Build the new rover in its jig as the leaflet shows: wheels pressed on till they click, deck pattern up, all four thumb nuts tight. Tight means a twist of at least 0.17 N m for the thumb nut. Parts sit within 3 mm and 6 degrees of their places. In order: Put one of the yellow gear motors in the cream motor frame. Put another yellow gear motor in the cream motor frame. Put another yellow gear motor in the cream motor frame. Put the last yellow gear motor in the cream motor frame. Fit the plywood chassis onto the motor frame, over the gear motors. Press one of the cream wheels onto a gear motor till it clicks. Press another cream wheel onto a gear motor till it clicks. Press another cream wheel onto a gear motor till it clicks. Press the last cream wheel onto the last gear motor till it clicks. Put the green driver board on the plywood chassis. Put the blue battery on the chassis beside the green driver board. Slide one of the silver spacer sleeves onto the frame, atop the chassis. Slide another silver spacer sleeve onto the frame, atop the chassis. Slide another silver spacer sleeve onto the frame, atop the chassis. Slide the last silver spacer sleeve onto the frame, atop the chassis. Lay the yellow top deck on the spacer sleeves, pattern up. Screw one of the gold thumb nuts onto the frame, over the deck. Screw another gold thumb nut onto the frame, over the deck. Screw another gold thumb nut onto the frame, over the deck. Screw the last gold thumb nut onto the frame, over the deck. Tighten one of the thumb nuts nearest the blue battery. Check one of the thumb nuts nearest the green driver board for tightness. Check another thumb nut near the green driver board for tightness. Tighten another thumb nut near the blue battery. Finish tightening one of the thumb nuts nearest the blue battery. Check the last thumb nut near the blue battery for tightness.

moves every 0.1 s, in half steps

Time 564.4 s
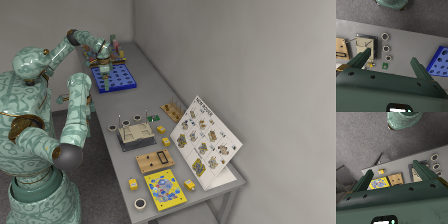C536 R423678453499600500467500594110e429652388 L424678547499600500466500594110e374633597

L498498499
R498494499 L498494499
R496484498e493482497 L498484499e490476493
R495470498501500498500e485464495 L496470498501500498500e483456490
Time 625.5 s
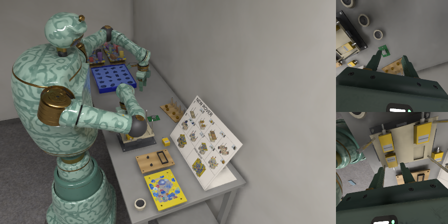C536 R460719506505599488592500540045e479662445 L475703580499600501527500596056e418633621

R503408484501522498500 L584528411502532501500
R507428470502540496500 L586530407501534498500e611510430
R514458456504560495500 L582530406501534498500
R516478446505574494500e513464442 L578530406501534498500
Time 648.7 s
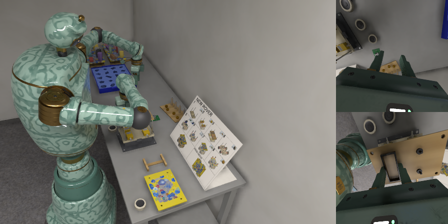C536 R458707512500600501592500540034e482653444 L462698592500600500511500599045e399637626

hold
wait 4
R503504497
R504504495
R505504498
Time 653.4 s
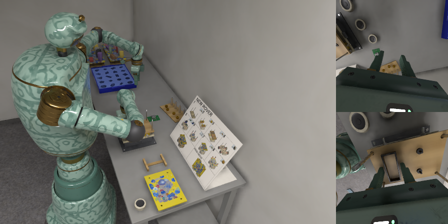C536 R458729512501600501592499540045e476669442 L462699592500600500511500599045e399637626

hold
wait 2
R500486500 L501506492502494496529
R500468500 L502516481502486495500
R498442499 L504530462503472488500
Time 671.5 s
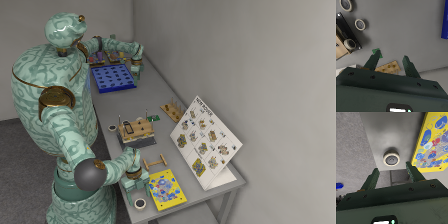C536 R483740409518595474582500557074e454647367 L462699592500600500511500599062e398650625

R500512500
R500522500
R500530500501500503500
R500534500
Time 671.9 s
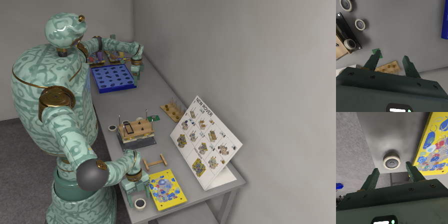C536 R483744409517595475582501557074e455649368 L462699592500600500511500599062e398650625

R500534500
R500526500e498520504
R500514500e494516499
Re495508498
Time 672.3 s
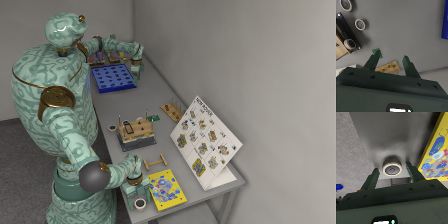C536 R484750408516595475583501556074e455653369 L462699592500600500511500599062e398650625

hold
R498500499
R500500500500500500464
hold
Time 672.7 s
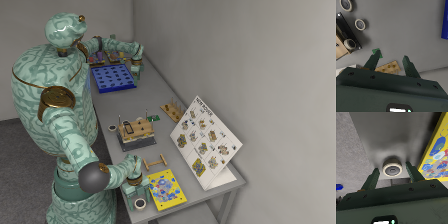C536 R484750408516595475582501557059e455654369 L462699592500600500511500599062e398650625

hold
R498500499
hold
hold
R500486500
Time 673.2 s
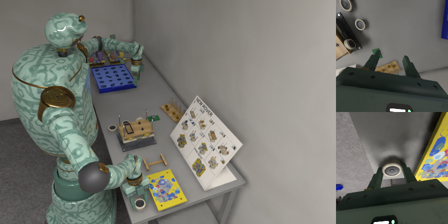C536 R484750408516595475582501557050e455654369 L462699592500600500511500599062e398650625

R499472502
R500458515507500503500
R502450534516502507500
R504452563529504513500
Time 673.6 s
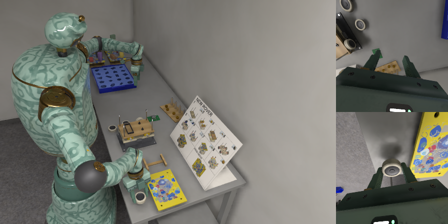C536 R484741413513598483583499556050e453650367 L462699592500600500511500599062e398650625

R503464594542504519500
R505478619555506525500
R508488633562506528500
R506490641566506530500e532518532
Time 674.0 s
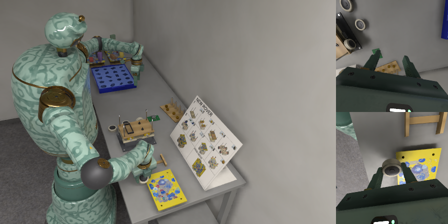C536 R485737439495598521586494551050e457650370 L462699592500600500511500599062e398650625

R506488641565506532500
R508484642565506532500
R509484640564506533500
R508482638563506535500
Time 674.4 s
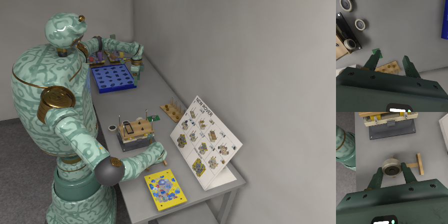C536 R487733468474574562589494544050e464658380 L462699592500600500511500599062e398650625

R508482633561506534500
R508490622556504532500
R505498610550504529500e486604588
R503510580537504521500e475592579
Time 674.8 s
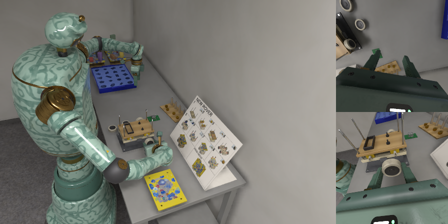C536 R489731492463539584591498541050e465677397 L462699592500600500511500599062e398650625

R500520548522504514500e476566562
R498518523512502508500e484538539
R499516508e490520517
Re495508506
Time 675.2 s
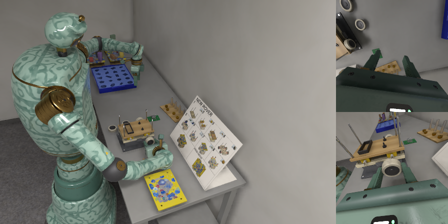C536 R489735497463531587592499540050e461687406 L462699592500600500511500599062e398650625

hold
hold
hold
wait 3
R498498504
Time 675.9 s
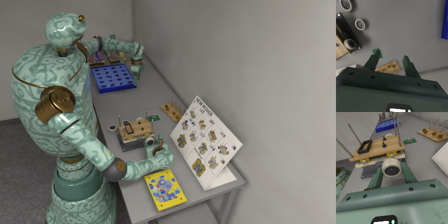C536 R489735497463531587592499540050e461687406 L462699592500600500511500599062e398650625

R497498512e495508506
R495498522e492516514
R492498527e489518519
R493498525e492514518
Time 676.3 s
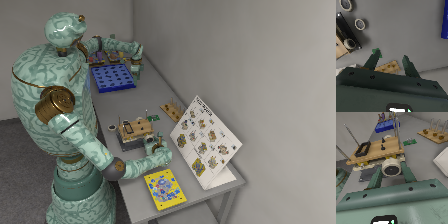C536 R488735501462531587592499540050e460690409 L462699592500600500511500599062e398650625

R493498521e493510515
R493500516
R495498511
R497498507
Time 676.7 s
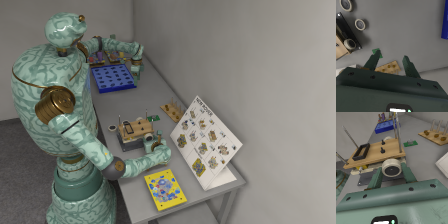C536 R487735504463531587592499540050e459691411 L462699592500600500511500599062e398650625

R498498505
hold
hold
hold
R496500505
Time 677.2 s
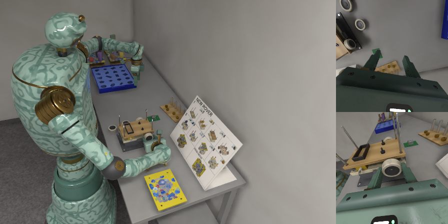C536 R487735505463531587592499540050e459691411 L462699592500600500511500599062e398650625

R494500508
R493498515
R492498518
R489500519
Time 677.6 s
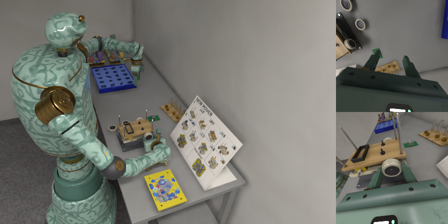C536 R486735506463532587592499539050e459691412 L462698592500600500511500599062e398650624

R487500523
R487500523
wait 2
R490500517
R492500512
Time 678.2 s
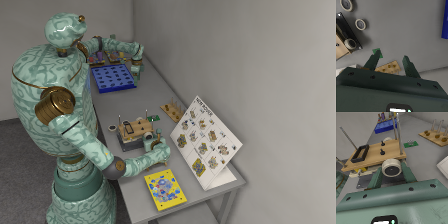C536 R486735507463532587592499540050e459691412 L462698592500600500511500599062e398650624

R496500505
R500500496
R501500492
R502500490
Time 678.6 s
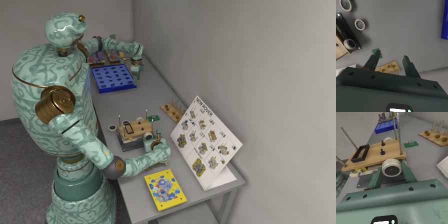C536 R486735506462531587592499540050e459691412 L462699593500600500511500599062e397650625

hold
R502498495
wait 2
R501498498
R500500500500500500512
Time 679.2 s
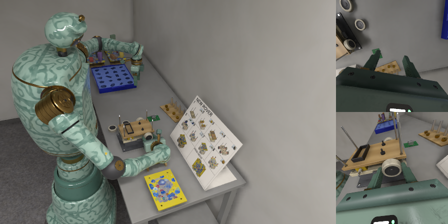C536 R486735506463531587592499540050e459691412 L462699592500600500511500599062e398650625

hold
R498498499
R497498501
hold
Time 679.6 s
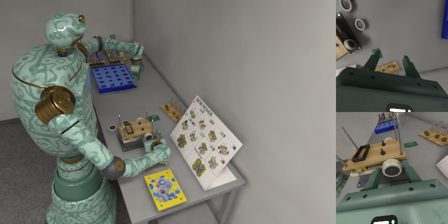C536 R486735506463531587592499539062e459691412 L462699592500600500511500599062e398650625

hold
hold
R502498496
R503498493
R507498485
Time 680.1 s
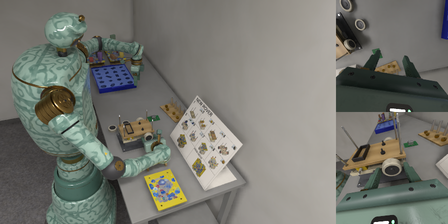C536 R487735505463531587592499539062e459691411 L462699592500600500511500599062e398650625

R508494477
R510482469500498496500
R508470462496496489500
R505460445491490476500
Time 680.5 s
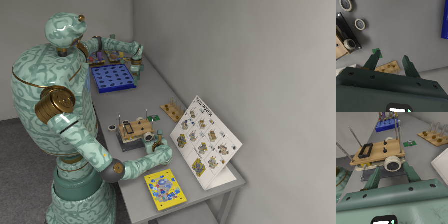C536 R489730498463535586591495541062e459689406 L462699592500600500511500599062e398650625

R504454425487484461500
R501454402484476449500
R499458385480470438500
R499460377474464436500
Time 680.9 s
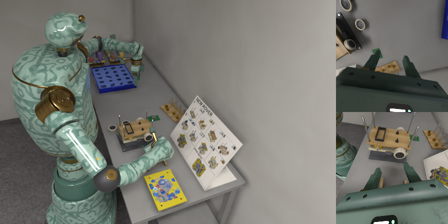C536 R489722480467556576578471556062e458678388 L462699592500600500511500599062e398650625

R501460373472458437500
R503460372472452441500
R502460371470448445500
R502460371466446449500
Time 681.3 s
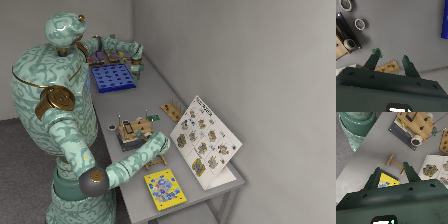C536 R489713450479585548533459585062e454663372 L462699592500600500511500599062e398650625

R502458371463444455500
R502456369462440458500
R501456373461440465500
R503460383462444472500
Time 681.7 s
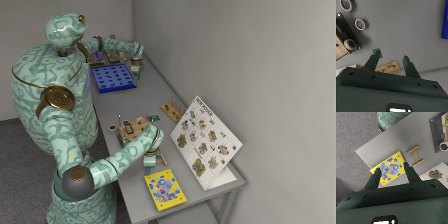C536 R490703423493598517483482597062e446650362 L462699592500600500511500599062e398650625

R502464400466450478500
R502474428475464487500
R501484454484478493500
R501494478490490498500
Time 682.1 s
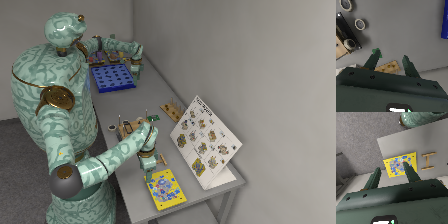C536 R490699410500600501460499592062e440645358 L462699592500600500511500599062e398650625

hold
hold
R498500499500500500500
hold
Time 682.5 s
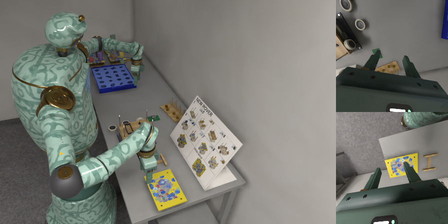C536 R490699409500600500460500592062e440645358 L462699592500600500511500599062e398650625

hold
B499500500
B491502500
B476505499
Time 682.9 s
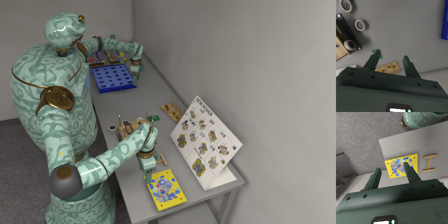C536 R488699409499600500460500592062e438644358 L460699592499600500511500599062e396650625

B462507498
B453509498
R496496500 B450510499
B456509499
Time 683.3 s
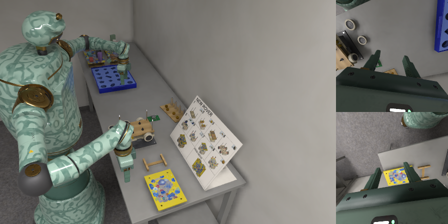C536 R467699410500600500460500592062e419644359 L439698593500600500512500599062e378650625

B467507499
B483503499
hold
hold
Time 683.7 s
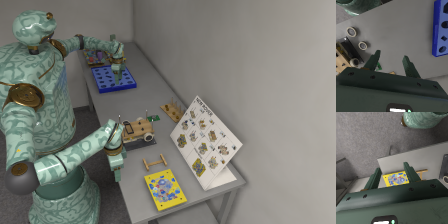C536 R460699410500600500461500592062e410644359 L434699593500600500512500599062e369650626

hold
hold
hold
hold
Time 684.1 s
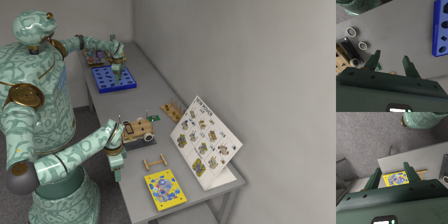C536 R460698410500600500461500592062e410644359 L433699593500600500512500599062e369650626

hold
hold
hold
L502508490501498498512
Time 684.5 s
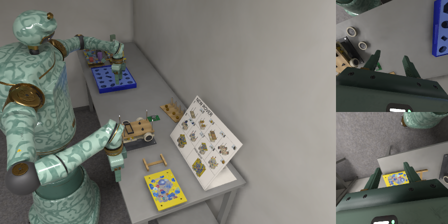C536 R460699410500600500461500592062e410645359 L434699593500600500512500599068e370650626

L507520479500498496500
L516538459500496491500
L522554442501492487500
L528570425500490485500
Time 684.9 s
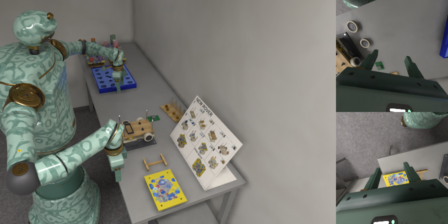C536 R460699410500600500461500592062e410645359 L438708583507600501507499600074e373657624

L530580415499490482500
L532584409500488480500
L534584410498488479500
L533580414498488479500e518590436
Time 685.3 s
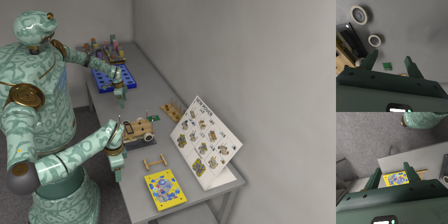C536 R460699410500600500461500592062e410645359 L445726565520598501499499600074e380674614

L529576417498490479500
L524564428499492484500
L519548445500494487500
L512530468500496491500
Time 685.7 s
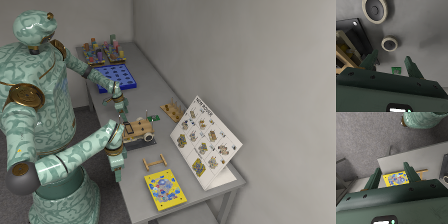C536 R460699410500600500461500592062e410644359 L450739551529596502493500600074e383689602

L505516485
hold
L501502498
L500500500
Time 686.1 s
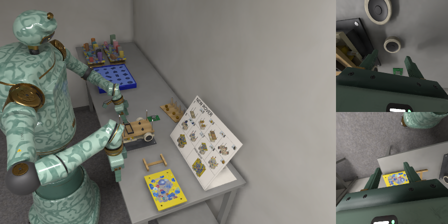C536 R460699410500600500461500592062e410644359 L450740550530595502493500600074e383690600

hold
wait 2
L498504499
L498512499500498500500
L496524498
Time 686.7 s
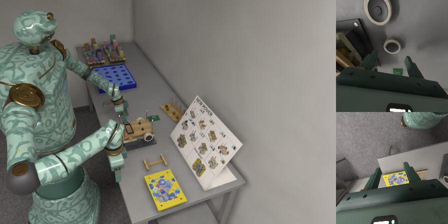C536 R460699410500600500461500592062e410644359 L450741550530595502492500600074e382691600

L496532498
L496536498
L496534498
L498524499
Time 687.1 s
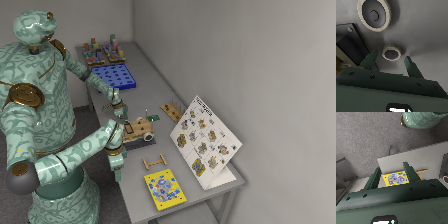C536 R460699410500600500461500592062e410644359 L449748549530595503492500600074e381693598

L498514499
hold
hold
L500500500501500498464
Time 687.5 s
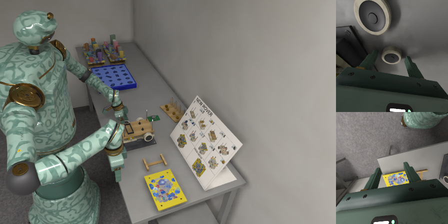C536 R460699410500600500461500592062e410644359 L449750549530595503492500600074e380693598

hold
hold
hold
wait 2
L500490500497498501500
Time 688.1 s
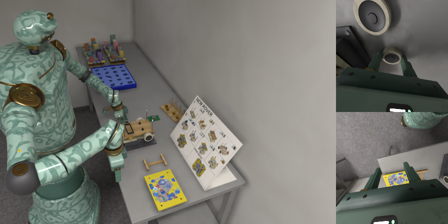C536 R460699410500600500461500592062e410644359 L449750549531595503492500600050e380693598

L498480499494494499500
L497470497481484498500
L497468492468472498500
L497474488454458499500
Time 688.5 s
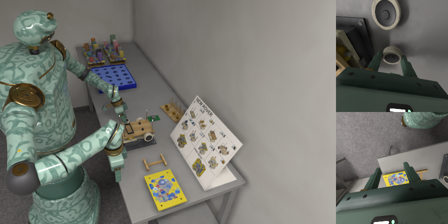C536 R460699410500600500461500592062e410644359 L449744548532594491477517596050e378692600

L497484483443448500500
L497488483434444505500
L497488483430444510500
L497488483430446514500
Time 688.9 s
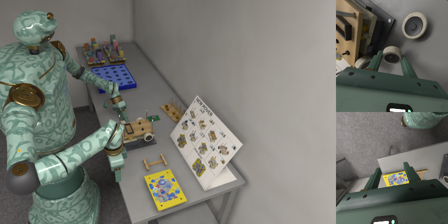C536 R460699410500600500461500592062e410644359 L448742545536587466444550567050e368691603

L497488483430448519500
L494488484428452527500
L493488486429456531500
L495486487431460537500
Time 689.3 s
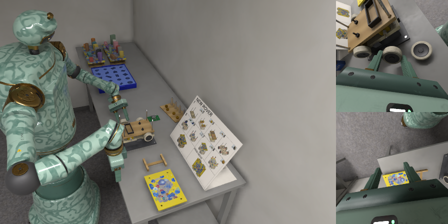C536 R460699410500600500461500592062e410644359 L447740541540568439419557511050e360691604

L496486485431464541500
L494486484431470545500
L492486488433476546500
L493486490443482538500
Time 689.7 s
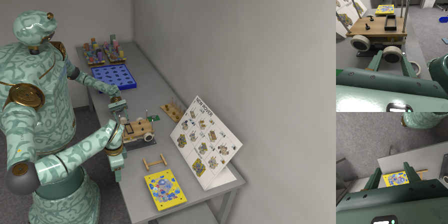C536 R460699410500600500461500592062e410644359 L446737538538542418407517467050e358692602

L495490491455488530500
L496494494474494519500
L499496497487496509500
hold
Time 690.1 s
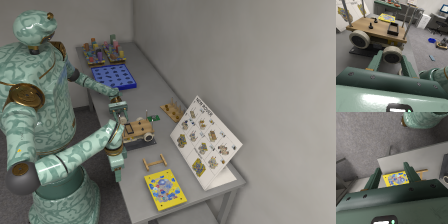C536 R460699410500600500461500592062e410644359 L446736537538532413408500460050e358694600

hold
hold
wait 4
L502500495
L505500489
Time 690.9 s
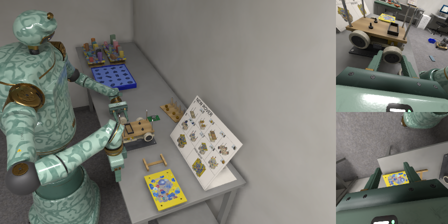C536 R460699410500600500461500592062e410644359 L446736536538532413408500460050e358695600

L510500483e510512487
L513500477
L513500477
L509500480502502501500
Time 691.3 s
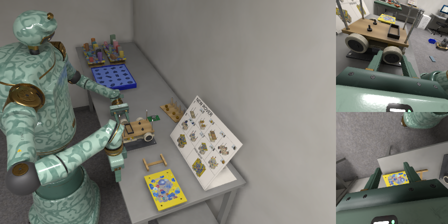C536 R460699410500600500461500592062e410645359 L448736533538532413408500460050e361697597

L505500485
L505498489500500500500
L501498492
L501500492
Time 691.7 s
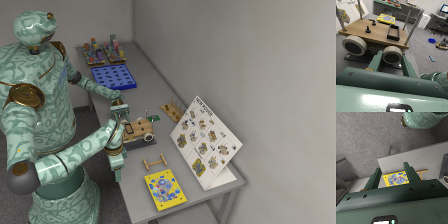C536 R460699410500600500461500592062e410645359 L449736530537532413408500461050e362697597

hold
hold
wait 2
L502500496
L504500491
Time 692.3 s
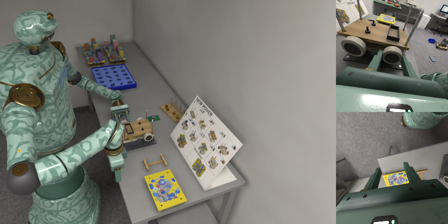C536 R460699410500600500461500592062e410645359 L450736529537532413408500461050e363698596

L507500484
L506500481
L508498477
L509498476
